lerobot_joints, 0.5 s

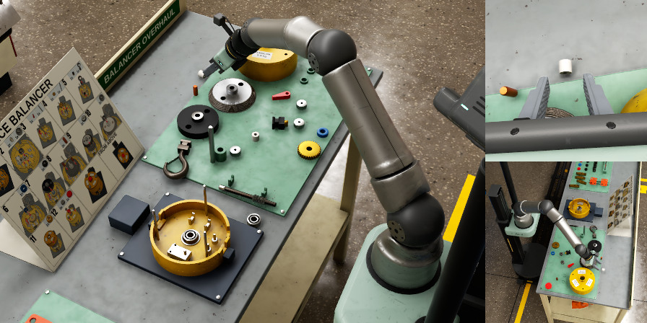R joints 29 46 -7 77 47 28 -62, 696 -363 976, 62 -9 -78, -13 -99 0, 41. Torso joints 526. Camera -29 951 2236, 29 -60 -74, -91 -42 -1
{"j1.pos": 29.3, "j2.pos": 46.0, "j3.pos": -7.1, "j4.pos": 77.2, "j5.pos": 47.4, "j6.pos": 28.3, "j7.pos": -61.8, "grip.pos": 37, "t1.pos": 525.6}

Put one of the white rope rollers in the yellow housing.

{"j1.pos": 27.9, "j2.pos": 51.6, "j3.pos": -7.6, "j4.pos": 72.0, "j5.pos": 47.2, "j6.pos": 27.1, "j7.pos": -59.0, "grip.pos": 31, "t1.pos": 525.6}
